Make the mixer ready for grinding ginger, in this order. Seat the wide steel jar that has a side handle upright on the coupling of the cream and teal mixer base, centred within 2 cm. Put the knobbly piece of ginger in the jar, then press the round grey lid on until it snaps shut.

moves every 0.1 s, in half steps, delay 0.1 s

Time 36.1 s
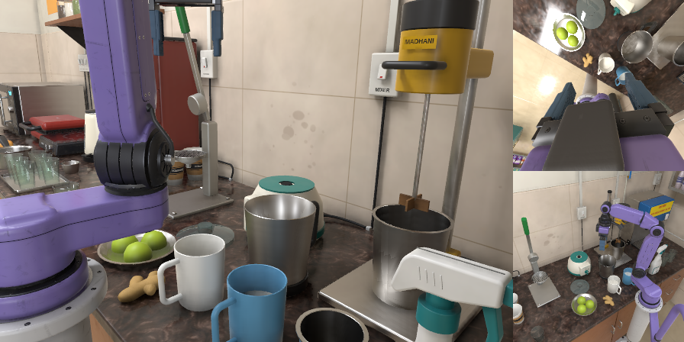C516 R469498425500600500600500495094e460458361

hold
R505514498
R515538497501500498495
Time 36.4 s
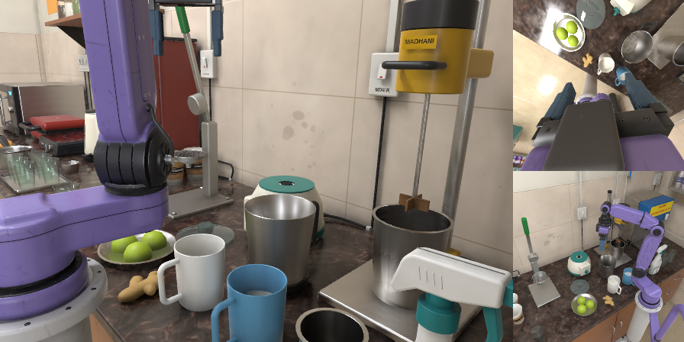C516 R469498425500600500600500495094e460458361

R524564492499500497500
R532582490499500497497
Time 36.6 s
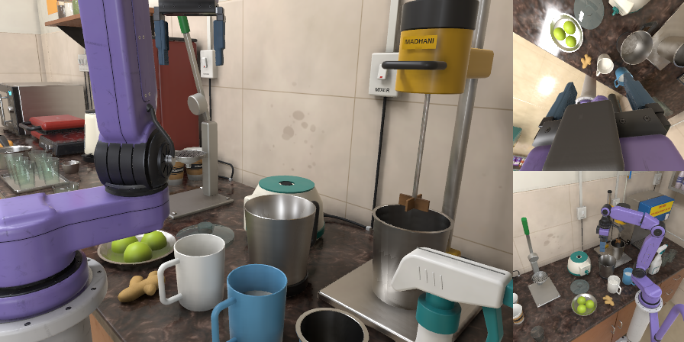C516 R471504425501600500600499495089e460458360

R537592490500500496500e495500493
R539594491500500496497
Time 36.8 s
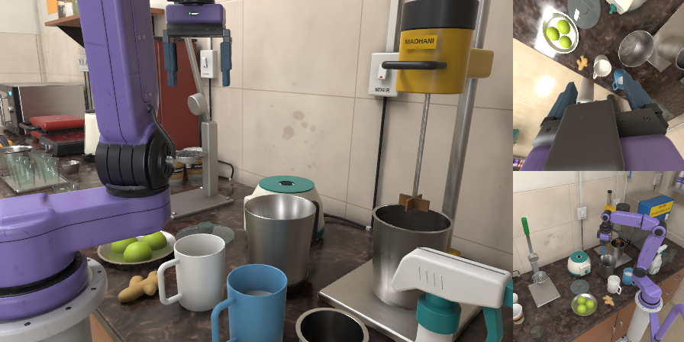C516 R475514424502600500600498495086e460458358

R537592490500500496500
R537594490e499498515
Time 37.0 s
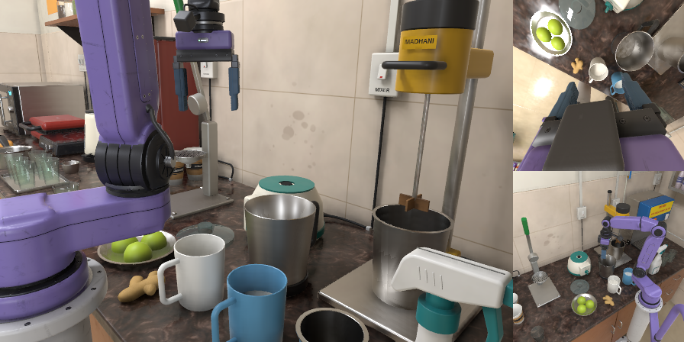C516 R479524423503600499600497495083e460458358

R537594490500500496500
R537594490500500496495
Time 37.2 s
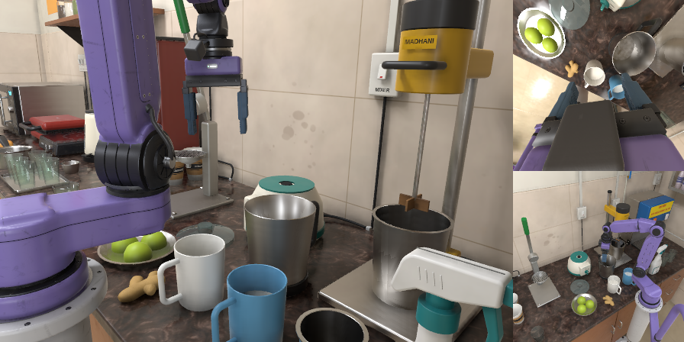C516 R483535422504600500600496495083e460458360

R537588490500500496500e511498540
R537582490
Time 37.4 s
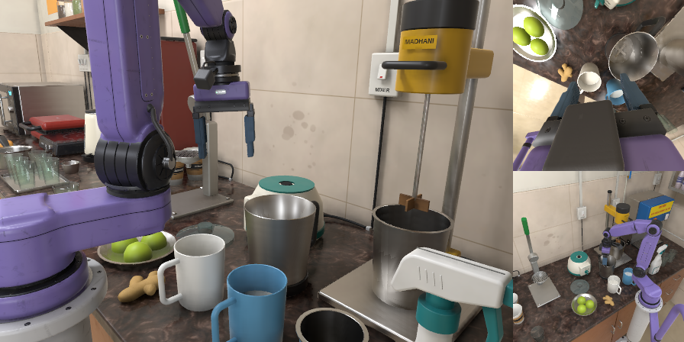C516 R487545420506600499600494495078e461458364

R529568492502500496500
R523552494
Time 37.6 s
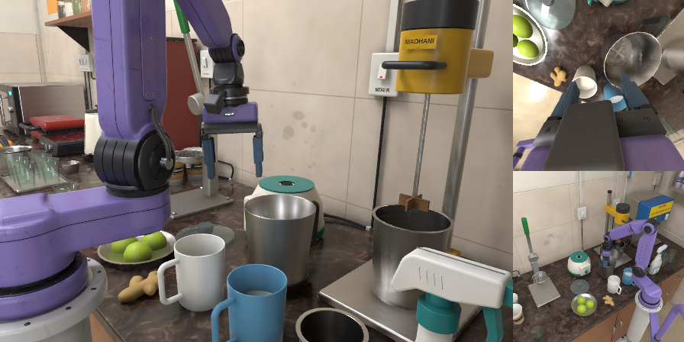C516 R491554419507600499600493495078e463458369

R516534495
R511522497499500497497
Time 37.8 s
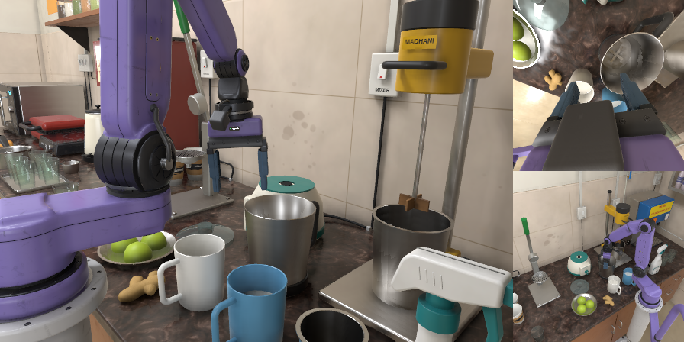C516 R493559419508600500600492495078e465458372

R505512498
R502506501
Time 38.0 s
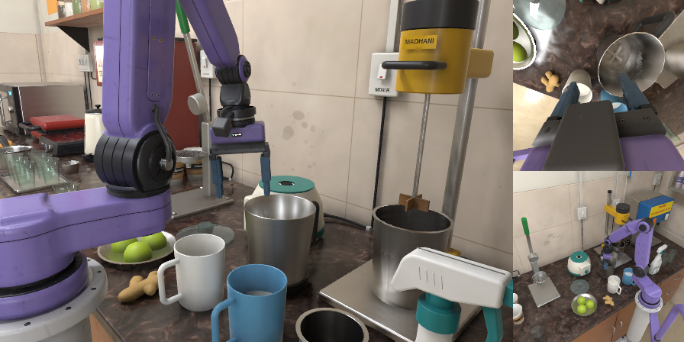C516 R494561418509600500600491495078e467458374

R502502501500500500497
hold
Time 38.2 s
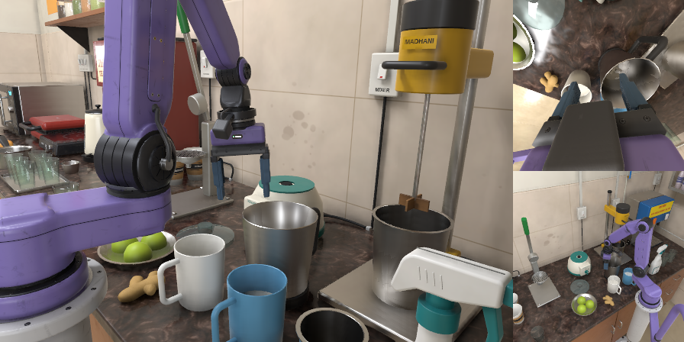C516 R494561419509600500600491495075e467458375

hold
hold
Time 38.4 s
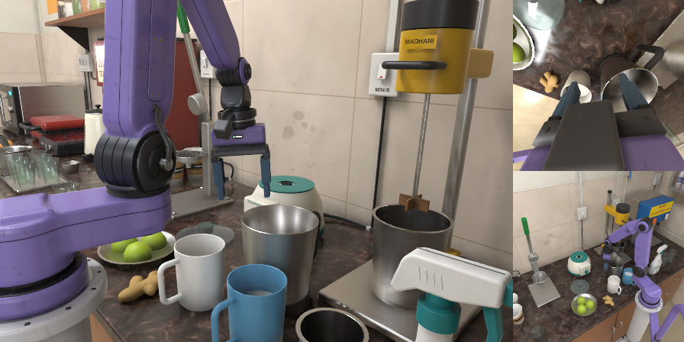C516 R495561419509600500600491495075e467458375

hold
R497500476
R496502455e482496470
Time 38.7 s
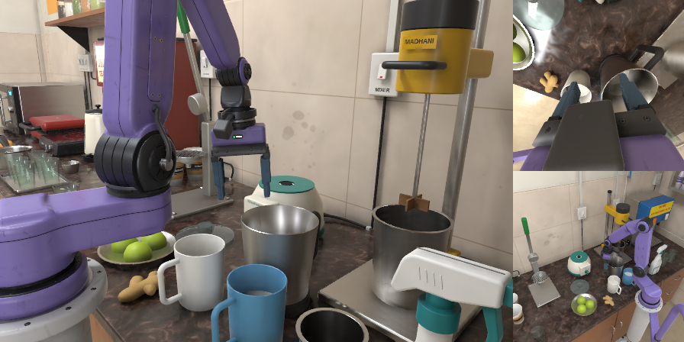C516 R495561419509600500600491495075e467458375

R500502466e479496484
Re482498504
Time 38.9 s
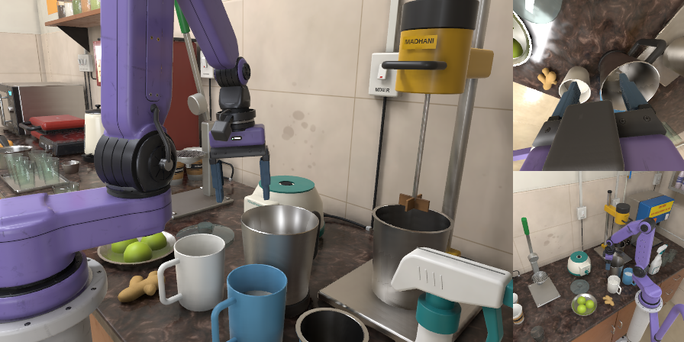C516 R494562414509600500600491495075e465458371

Re483500511
Re484500514
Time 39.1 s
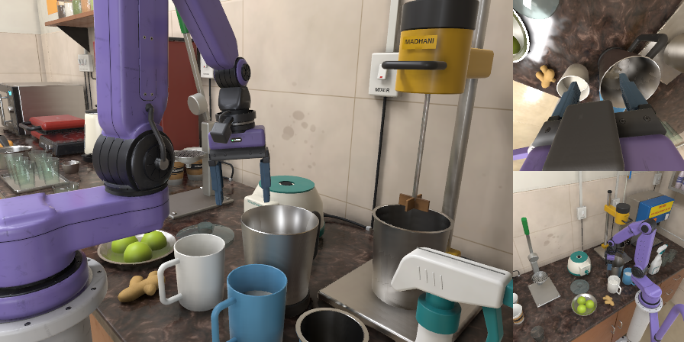C516 R494562412509600500600491495075e463458371

Re484500514
Re484500514
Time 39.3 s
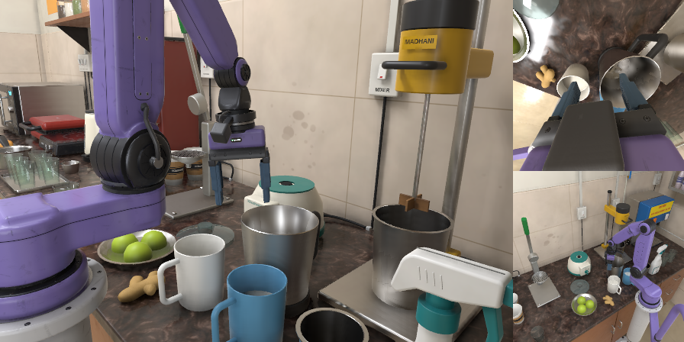C516 R494562412509600500600491496075e461458373

Re484500514
Re483500516
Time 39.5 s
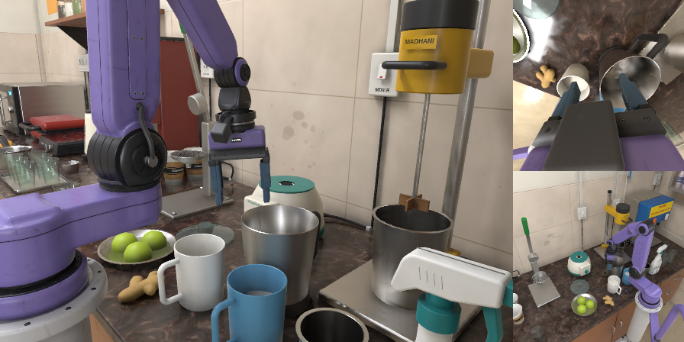C516 R494562412509600500600491495075e459458374

Re483500516
Re484500514
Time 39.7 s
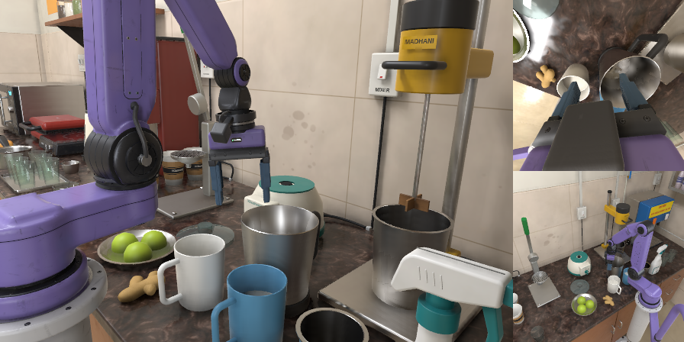C516 R494562412509600500600491496075e458458376

Re485500515
Re485500515
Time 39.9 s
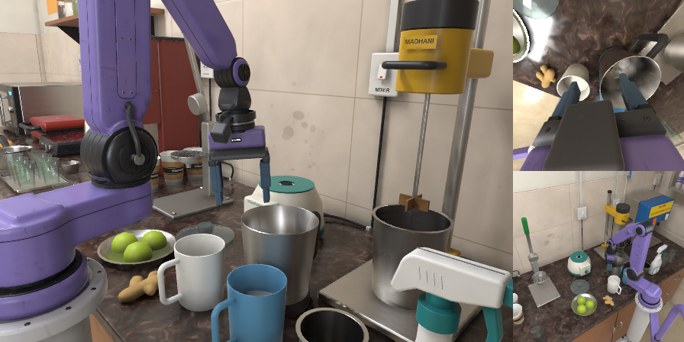C516 R494562412509600500600491495075e456458377

Re485500515
Re485500515
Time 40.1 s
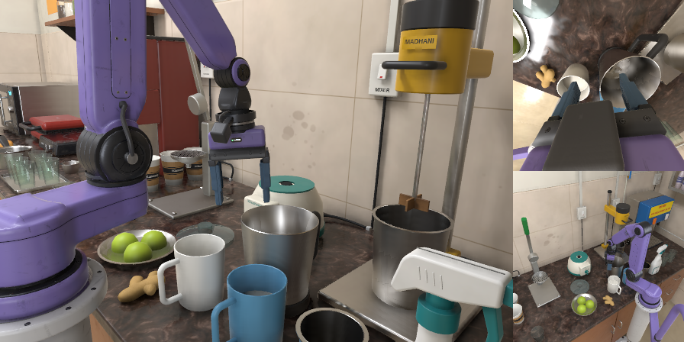C516 R494562412509600500600491495075e454458379

Re487500516
Re487502516
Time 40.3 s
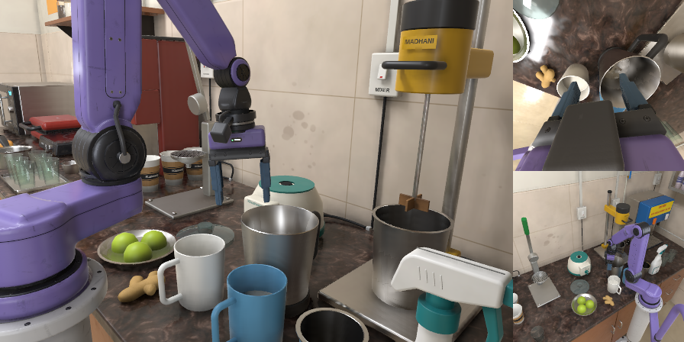C516 R494562412509600500600491496075e453458381

Re487502516
hold
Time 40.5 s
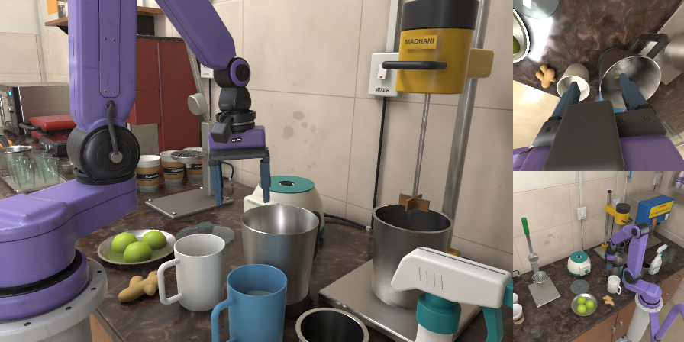C516 R494562412509600500600491495075e451458382

Re489502512
hold
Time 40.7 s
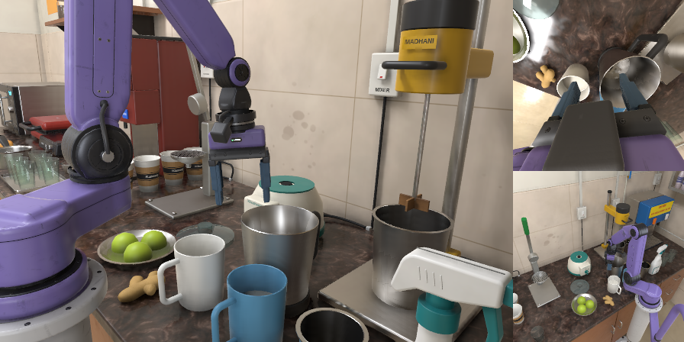C516 R494562412509600500600491495075e450458383

Re488502514
R500500500
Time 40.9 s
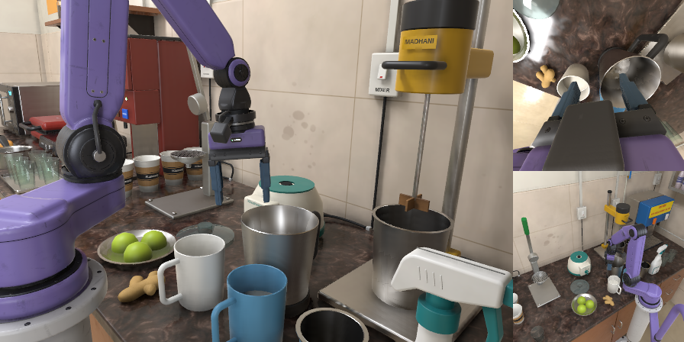C516 R494562412509600500600491496075e449458385

Re489504512
hold
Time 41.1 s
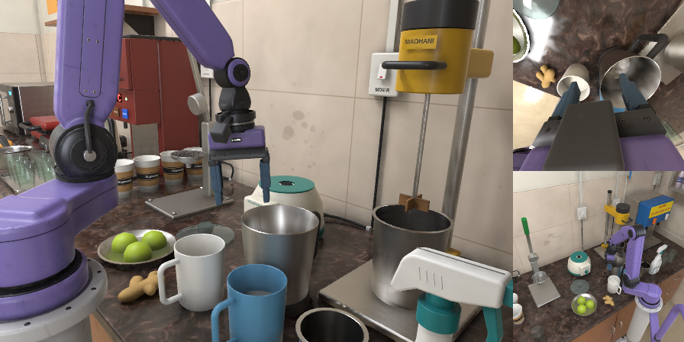C516 R494562412509600500600491495075e448459386

Re491504509
hold
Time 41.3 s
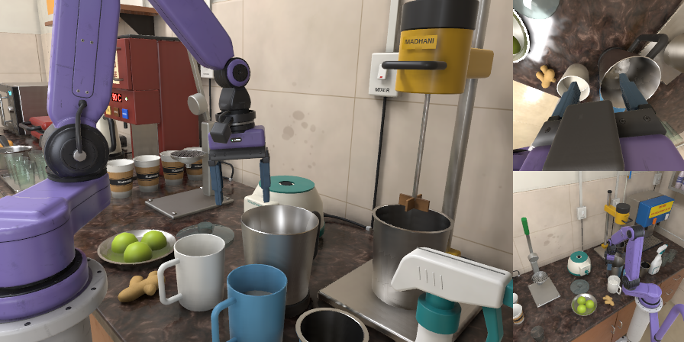C516 R494562412509600500600491495075e447459387

Re490506506
hold
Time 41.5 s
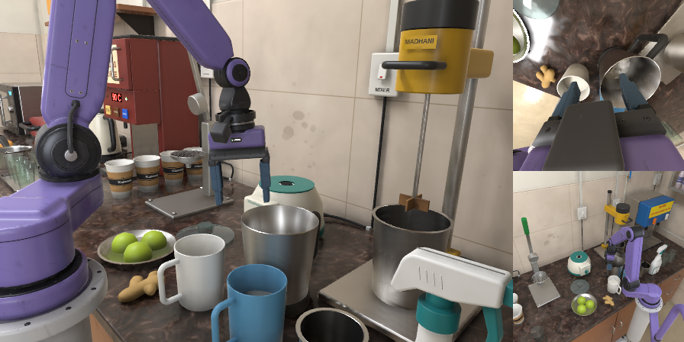C516 R494562412509600500600491496075e446459388

Re491508504
R499504488500500500495
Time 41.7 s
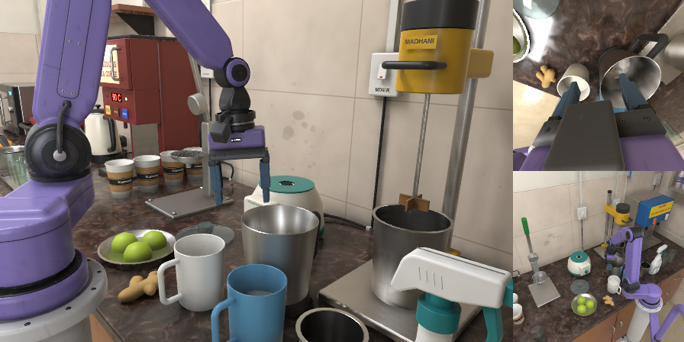C516 R494562412509600500600491496075e445460388

R498518456
R500534444
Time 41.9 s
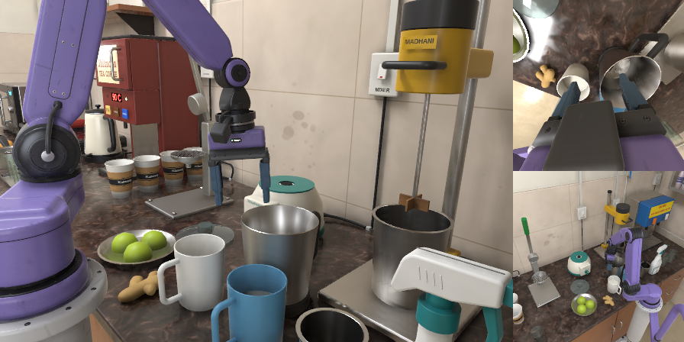C516 R494562411509600500600491496075e444460389

R502550465
R504554488
